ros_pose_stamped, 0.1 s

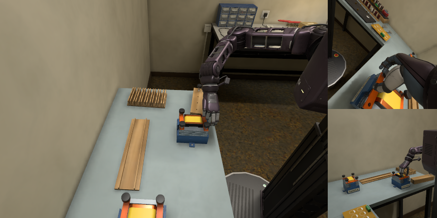R 384 62 121, 0 0 -100, -37 93 0, 38, tips 13 13 104, 20 65 105, 6 61 104, -8 34 56, -18 33 50. Base. Camera 382 652 662, 25 -71 -66, -94 -34 1
pose: {position: {x: 0.3843, y: 0.0616, z: 0.1207}, orientation: {x: 0.191, y: -0.982, z: -0.001, w: 0.001}}
gripper: {position: 0.0376}
thumb: {thumb_x: 0.0129, thumb_y: 0.0127, thumb_z: 0.1045}
index: {index_x: 0.0202, index_y: 0.0649, index_z: 0.1052}
middle: {middle_x: 0.0062, middle_y: 0.0610, middle_z: 0.1042}
ring: {ring_x: -0.0084, ring_y: 0.0340, ring_z: 0.0556}
little: {little_x: -0.0179, little_y: 0.0328, little_z: 0.0500}
base: {forward: 0.0000, left: 0.0000, turn_left: 0.000}

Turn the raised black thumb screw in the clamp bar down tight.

pose: {position: {x: 0.3952, y: 0.0772, z: 0.1193}, orientation: {x: 0.191, y: -0.982, z: 0.000, w: 0.001}}
gripper: {position: 0.0434}
thumb: {thumb_x: 0.0125, thumb_y: 0.0118, thumb_z: 0.1044}
index: {index_x: 0.0204, index_y: 0.0654, index_z: 0.1052}
middle: {middle_x: 0.0059, middle_y: 0.0718, middle_z: 0.1060}
ring: {ring_x: -0.0084, ring_y: 0.0341, ring_z: 0.0557}
little: {little_x: -0.0175, little_y: 0.0329, little_z: 0.0497}
base: {forward: -0.0001, left: 0.0001, turn_left: 0.000}
